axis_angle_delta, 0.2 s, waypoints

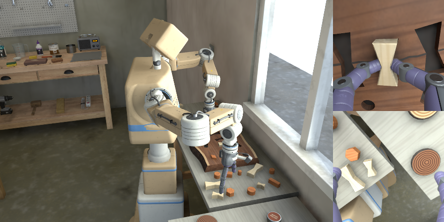R 301 -402 167, 0 0 -100, -50 -87 0, 126, tips 0 -74 146, 0 74 147. L 307 235 55, 5 5 -100, 6 -100 -4, 7, tips 0 9 143, 0 -14 146. Base. Camera 81 -1409 996, -2 89 -45, 100 0 -4

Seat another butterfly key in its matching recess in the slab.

right position: 0.0 0.0 0.0; thumb: 0.0 0.0 0.0; index: 0.0 0.0 0.0
left position: 0.0 0.0 0.0; rotation: -0.57 0.82 0.04 0.4; gripper: 0.5; thumb: 0.0 0.2 0.0; index: 0.0 0.0 0.1
base: 0.0 0.0 0.0
